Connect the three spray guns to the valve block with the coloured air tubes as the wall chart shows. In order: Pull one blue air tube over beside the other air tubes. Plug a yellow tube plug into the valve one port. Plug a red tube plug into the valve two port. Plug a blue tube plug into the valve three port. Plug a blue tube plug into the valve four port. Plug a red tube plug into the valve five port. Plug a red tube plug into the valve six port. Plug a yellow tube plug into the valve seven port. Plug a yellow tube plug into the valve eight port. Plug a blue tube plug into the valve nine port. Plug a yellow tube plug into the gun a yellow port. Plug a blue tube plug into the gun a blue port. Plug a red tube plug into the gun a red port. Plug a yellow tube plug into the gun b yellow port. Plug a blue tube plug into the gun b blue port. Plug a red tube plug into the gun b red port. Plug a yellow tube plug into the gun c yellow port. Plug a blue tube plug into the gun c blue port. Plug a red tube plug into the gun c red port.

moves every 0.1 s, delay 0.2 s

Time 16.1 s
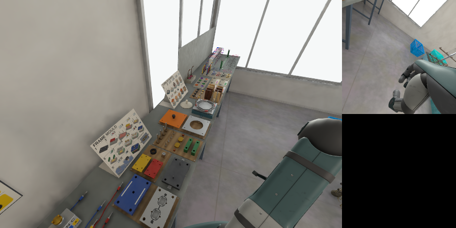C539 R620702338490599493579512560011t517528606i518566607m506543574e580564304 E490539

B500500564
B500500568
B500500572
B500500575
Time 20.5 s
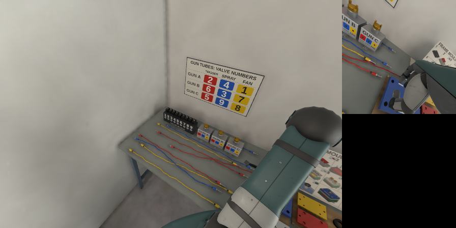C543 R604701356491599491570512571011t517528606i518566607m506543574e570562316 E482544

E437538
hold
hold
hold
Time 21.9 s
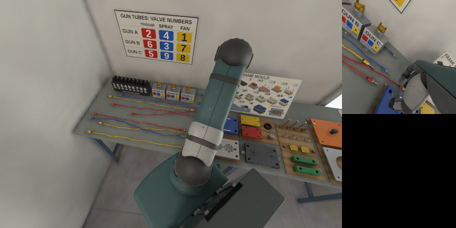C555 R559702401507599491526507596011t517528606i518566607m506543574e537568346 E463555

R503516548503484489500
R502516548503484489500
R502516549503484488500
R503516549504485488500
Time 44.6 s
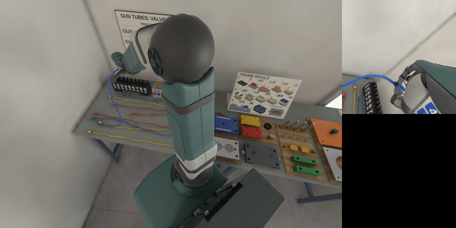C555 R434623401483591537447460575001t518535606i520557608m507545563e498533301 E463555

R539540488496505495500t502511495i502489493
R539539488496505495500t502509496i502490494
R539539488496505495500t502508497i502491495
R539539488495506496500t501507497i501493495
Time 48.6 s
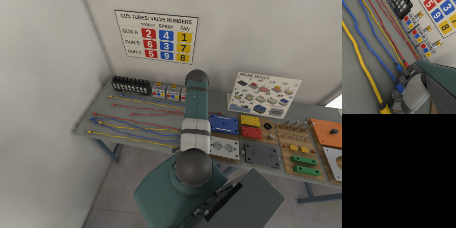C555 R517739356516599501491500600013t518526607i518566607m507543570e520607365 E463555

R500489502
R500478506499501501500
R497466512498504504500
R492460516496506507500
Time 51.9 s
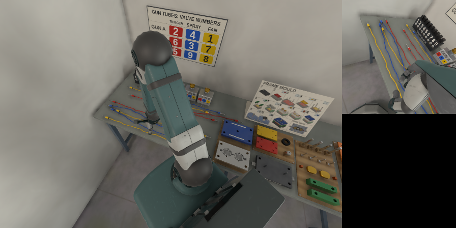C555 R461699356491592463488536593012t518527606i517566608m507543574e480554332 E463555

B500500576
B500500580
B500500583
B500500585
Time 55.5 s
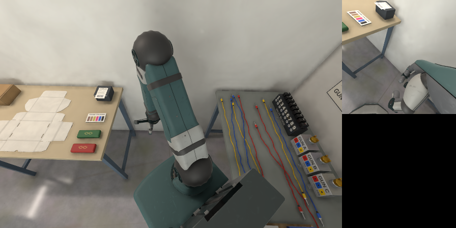C555 R462698357491593463488536593012t518527606i517566608m507543574e482554336 E463555

B536498431
R500500501 B538497427
R501500501500501500500 B540497422
B541497420
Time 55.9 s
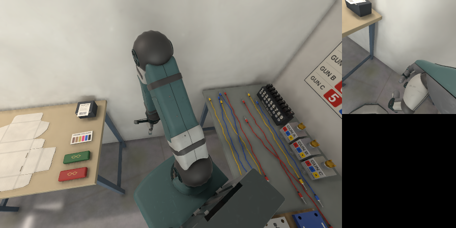C555 R462698357491593463488536593012t518527606i517566608m507543574e483554336 E463555

B543497418
B544496415
B545496414
B545496413
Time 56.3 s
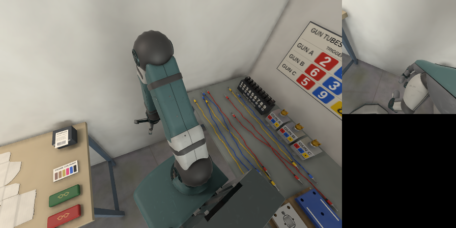C555 R462698357491592463489536593012t518527606i517566608m507543574e483554337 E463555

B545496414
B545496413
B545496414
B544496416
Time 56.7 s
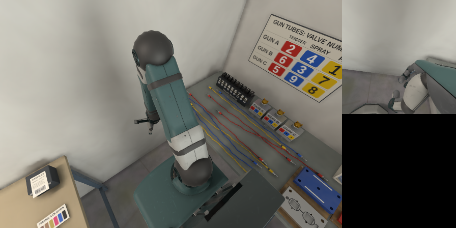C555 R462698357491592463489536593012t518527606i517566608m507543574e483554337 E463555

B543496417
B542496420
B540496424
B538497428
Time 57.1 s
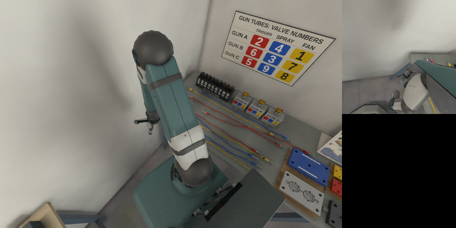C555 R462698357491592463489536593012t518527606i517566608m507543574e483554336 E463555

B536497432
B534497436
R500500500 B531497441
B528498447
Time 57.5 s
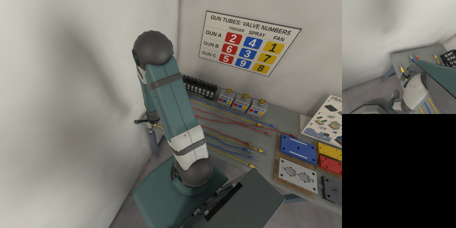C555 R462698357491592463489536593012t518527606i517566608m507543574e483554336 E463555

B525498453
B522498459
B518498466
B515499472
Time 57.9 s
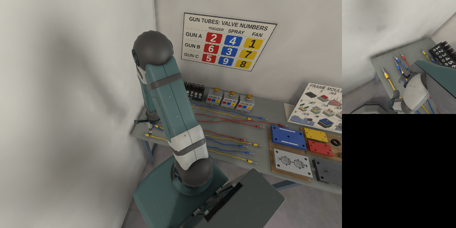C555 R462699357491592463489536593012t518527606i517566608m507543574e482554335 E463555

R500499499 B512499478
R500500499500499500500 B508499484
R500500499 B504499491
hold
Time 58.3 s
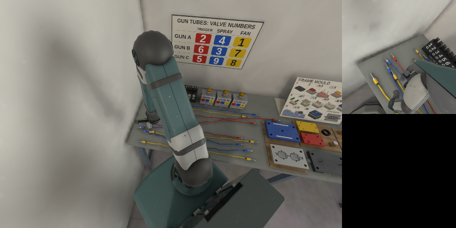C555 R461698357491592463489536593012t518527606i517566608m507543574e482554334 E463555

hold
R500500500
hold
hold
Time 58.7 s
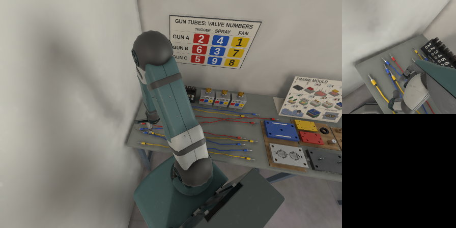C555 R461698356491592463488536593012t518527606i517566608m507543574e482554334 E463555

hold
hold
hold
R501503510501502501500
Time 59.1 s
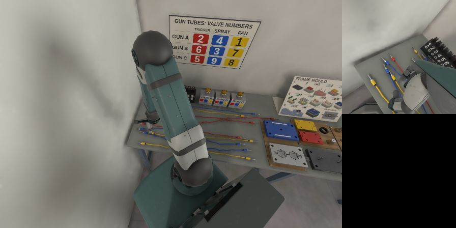C555 R461699356491592463488536593012t518527606i517566608m507543574e482554333 E463555

R503506521503505502500
R505511534505507503500
R506513543506508503500
R507515548507509504500
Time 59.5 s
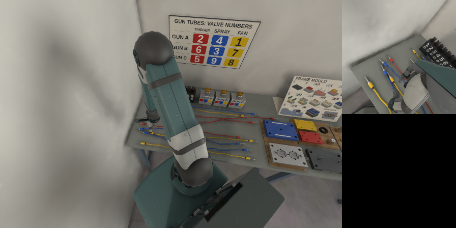C555 R462700362488593466492533594012t518527606i517566608m507543574e483557338 E463555

R508515550507509504500
R508515551507508504500
R508515551508508504500
R508515551508507504500
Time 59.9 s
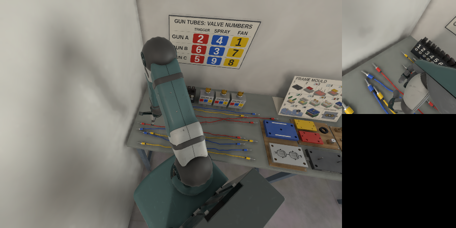C555 R464707382480595476502525597012t518527606i517566608m507543574e486566347 E463555

R509515551508507503500
R508515551508506503500
R508516550508506503500
R508516550508506503500
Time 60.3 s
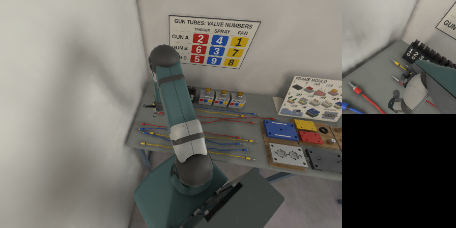C555 R466713404473596489511515598012t518527606i517566608m507543574e489577355 E463555

R508517549508506503500
R508520547507505503500
R507522542506504502500
R505519532505503502500
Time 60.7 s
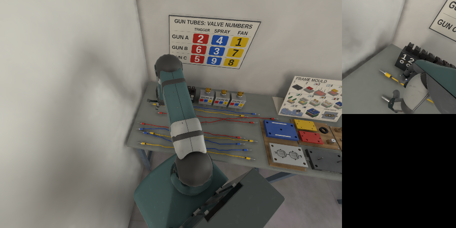C555 R469720425469595501519506598012t518527606i517566608m507543574e492591361 E463555

R504514521504502501500
R503507511
hold
hold
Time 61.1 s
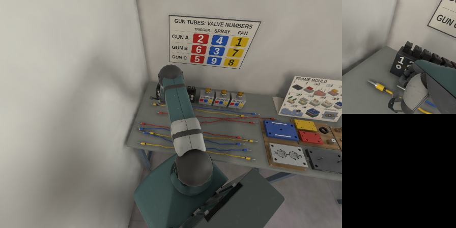C555 R470727437467594507522500597012t518527606i517566608m507543574e493601363 E463555

hold
R494504501500499500500
R487509502500498500500
R482513502500497500500
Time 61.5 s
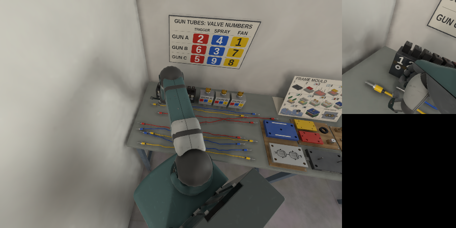C555 R470728438467594508522500598012t518527606i517566608m507543574e493602364 E463555

R480514502500497500500
R482517502
R486518502500498500500
R492517501
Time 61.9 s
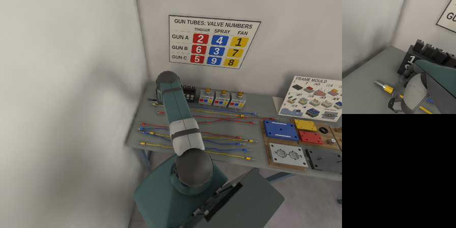C555 R462734439466594506518500598012t518527606i517566608m507543574e489609364 E463555

R497514500
R499509499
hold
hold
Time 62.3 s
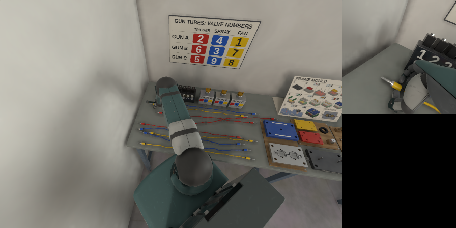C555 R460740439466594505517500599012t518527606i517566608m507543574e488616363 E463555

Rt500505500i501495500
hold
Ri500495500
Ri500495500
Ri500495500
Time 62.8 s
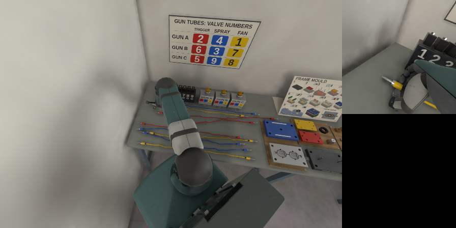C555 R460740439466594505517500599006t518531606i518562608m507543574e488616364 E463555

Rt500502500i501495500
Rt500500499i500499499
Rt500503498i501497498m500500498
Rt500507496i501494496m500500497
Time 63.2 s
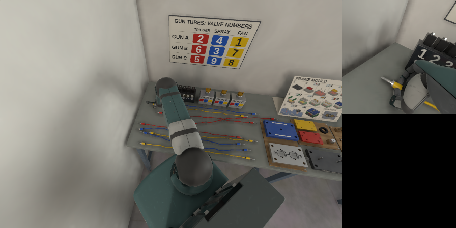C555 R460739439466594505517500599003t518532607i518558608m507543574e488616364 E463555

Rt501507497m500500497
Ri501493497m500500497
Rt501503499i501495498m500500497
Rt500502499i501496499m500500497
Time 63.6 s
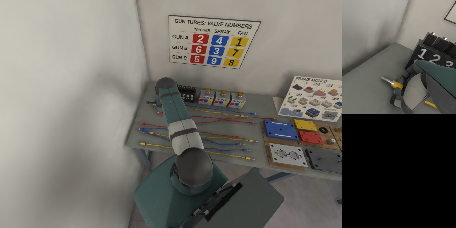C555 R460740439466594505517500599001t518534605i518558607m507543571e488616363 E463555

Rm500500497
Rm500500497
Rm500500497
hold
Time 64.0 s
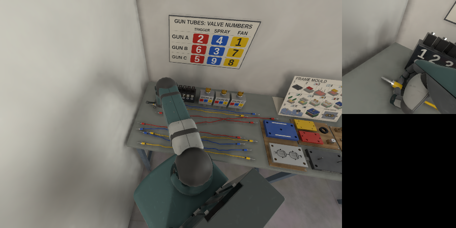C555 R460740439466594505517500599002t518534606i519558608m507543567e488616364 E463555

hold
Rm500501499
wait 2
R499501501
hold
R500501500500500500500t500503499
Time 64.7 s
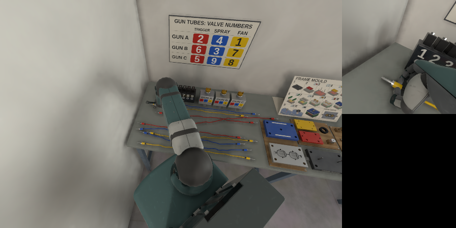C555 R460740439466594505517500599002t518534606i519558608m507544564e488616364 E463555

R500501500i501495497m500501499
R500499500t500506497i501493496
R500490499500501501500t501510495i502489494
R499479498499502502500
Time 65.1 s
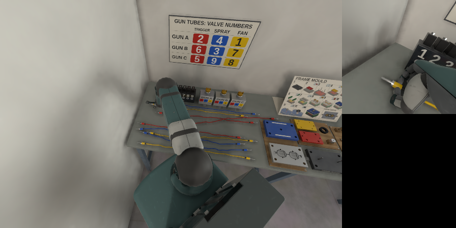C555 R460740439466594505517500599002t518534606i519558608m507545563e488616364 E463555

R499466495497505504500t500505498i500494497
R499459491494509507500i499494497
R500463491492515510500t501506498
R502474493490518512500t501507497i501492496
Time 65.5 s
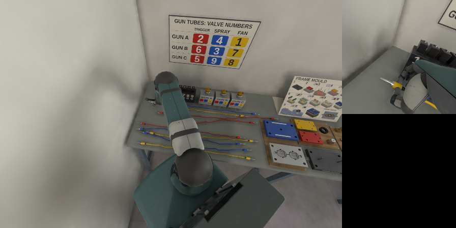C555 R460727437461592505524505597002t518534606i519557608m507545563e488603363 E463555

R504487495489520512500t501506497i501493496m500500499
R505495497490521512500t501505498i501494497
R506499498490521512500
R506500498490521511500
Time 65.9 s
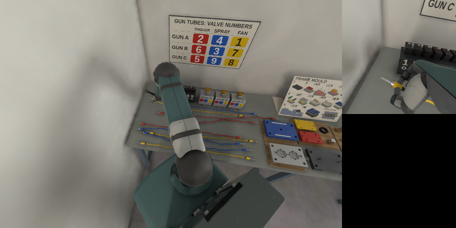C555 R460720435447584505547525585002t518534606i519557608m507545562e489595361 E463555

R507500498490521510500
R507500498491522510500
R507499498491522510500
R506499497491522509500
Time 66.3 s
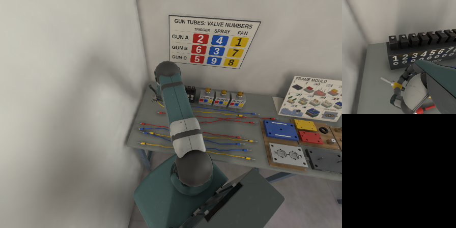C555 R463719434436576512565544562002t518534606i519557608m507545562e490594361 E463555

R506499498491522509500
R506500498491523508500
R507499498491523508500
R506499498491523507500
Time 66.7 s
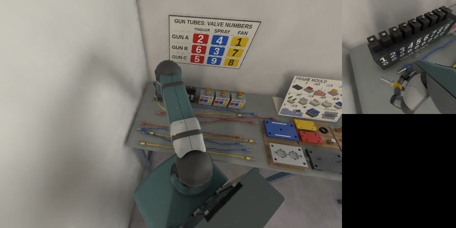C555 R465719433433570524573559533002t518534606i519557608m507545562e491593361 E463555

R505500499492523507500
R504503502492523506500
R499513510493520505500
R494522517494515503500
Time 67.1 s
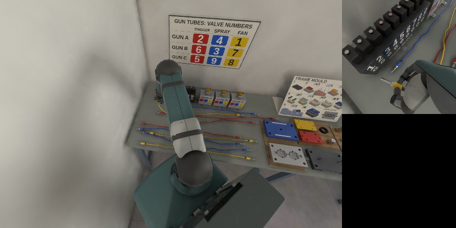C555 R467719434436567538572569500002t518534606i519557608m507545562e491593361 E463555

R492523517496510502500t501506497i501493496
R493517513498505501500
R496509507t501505498i501494497
hold
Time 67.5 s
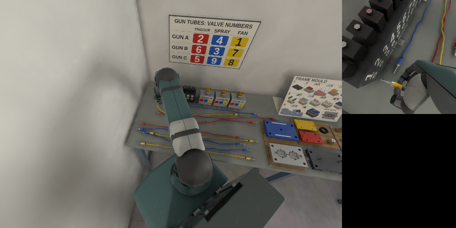C555 R465727440440567544568571484002t518534606i518557608m507545562e489605363 E463555

hold
R501500499500501500500
hold
R500500500
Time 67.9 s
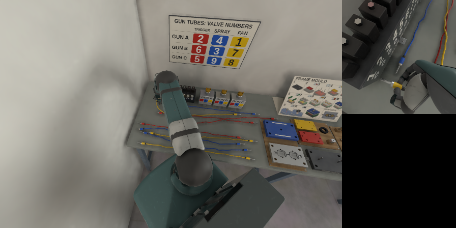C555 R464728441440567544568571484002t518534606i519557608m507545562e489607363 E463555

hold
hold
R501500503501502501500
R501499507503504502500
R502499510503504502500
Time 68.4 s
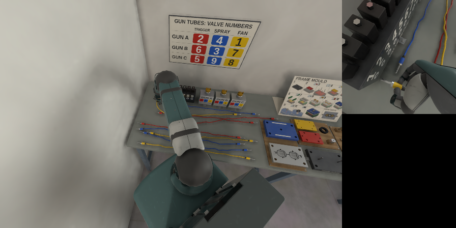C555 R464728442441567545568572483002t518534606i519557608m507545562e489607363 E463555

R502500511
R502500509500501500500
hold
hold
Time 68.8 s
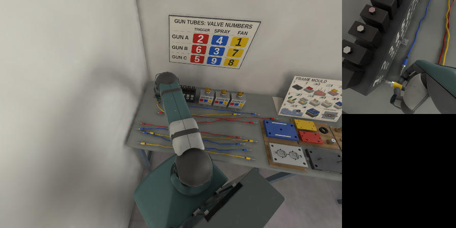C555 R465728446441565549566573483002t518534606i519557608m507545562e489609364 E463555

hold
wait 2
Rt502509496i502491495m500500501
R500500502t502512493i502488492
R500500505i502487492
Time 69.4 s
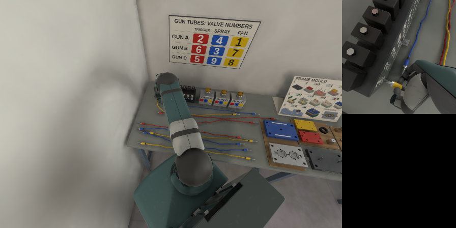C555 R465728446441565549566573483002t518534606i519557608m507545562e489609364 E463555

R501499506t501513493i500486491
R501497508t502516492i499483489
R501497511t504519490i502481487
R500497514t505521487i504479485
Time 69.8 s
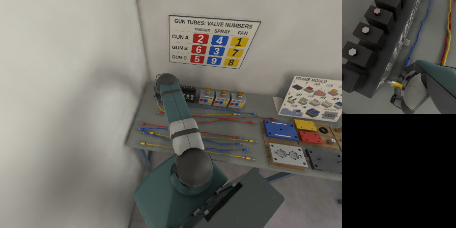C555 R465728448442565549566573482001t517535606i519557608m507545563e490611364 E463555

R500496515t505524485i505477483
R500496514t505526483i506475481
R500496516t505527481i506474480
R500497517
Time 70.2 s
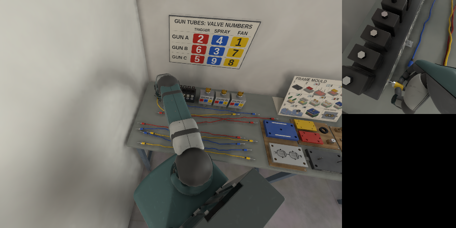C555 R466728451442565549566573482001t516536605i518557608m507545563e490614365 E463555

hold
R499496513
hold
hold
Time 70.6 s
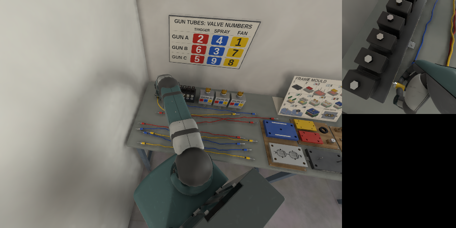C555 R466728453442565549566573482000t513537605i518558608m507545563e491616364 E463555

R499497508
R498497509
hold
R498496508
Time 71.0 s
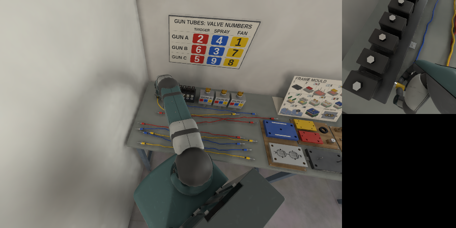C555 R466728454442565549566573481000t513537605i518558608m507545563e491617365 E463555

hold
R499497508
R499497507
R499498505
R499499502
R500500498
R500501496
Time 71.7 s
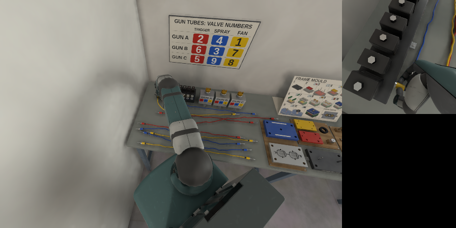C555 R466728454442565549566573482000t513537605i518558608m507545563e491616364 E463555

hold
Rt506523484i505476482m500500499
Rt506521486i505477484
Rt506523483i506475481
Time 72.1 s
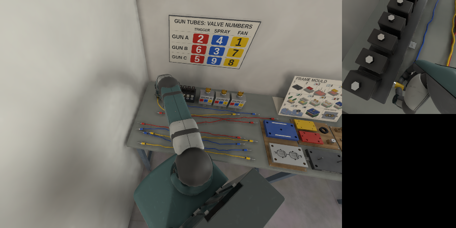C555 R466728453442565549566573483000t515536606i519558608m507545563e491615364 E463555

Rt504520488i504479486
Rt501507496i501492496
R500501499500500500500t500499500i500501500
Rt500497500i500503500
R500500498t500495501i500505499
R505494494t501491500i499508499m500499505
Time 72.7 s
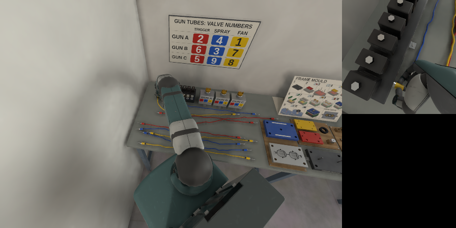C555 R466728453442565549566573483002t514535606i518559609m507545562e491615364 E463555

R510485487501498499500t502492500m500499506
R512475479503489497500t502497500i499503500m500500506
R511472472505480494500t502501501m500500506
R517479469507475491500m500500505
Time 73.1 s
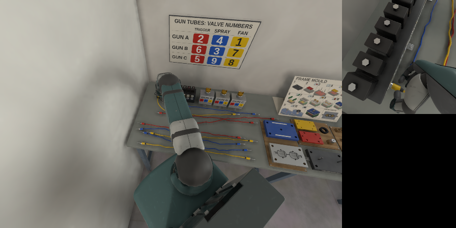C555 R469724449441565548567572485014t516526606i517567608m507544567e492604364 E463555

R525490469508474490500t501501500m499499505
R532498469508474489500
R535501470508474487500
R536502470507475486500
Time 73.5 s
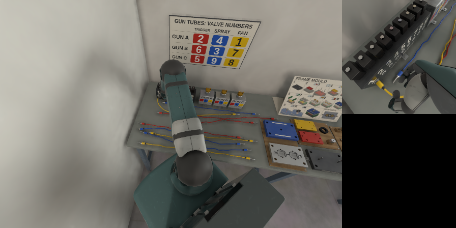C555 R477717436435568533576563518012t517528607i517566608m506544573e498589361 E463555

R536502470507475485500
R537502470507476484500
R537502470507476484500
R536502471507477483500
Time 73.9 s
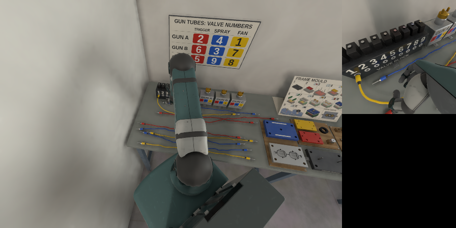C555 R492718422441578519574543552012t517528606i517566608m506543574e506584360 E463555

R536502470506477482500
R536502470505478481500
R536504470504479480500
R536512471504482482500
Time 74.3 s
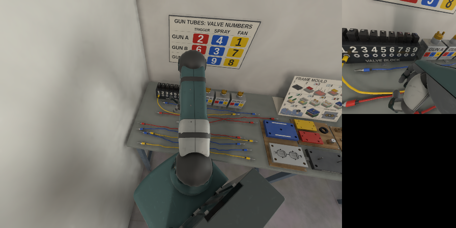C555 R508719409458590510560520577012t517528606i517566608m506543574e515581359 E463555

R533518473503486484500
R526518479501491488500
R518514485500495492500
R510508492
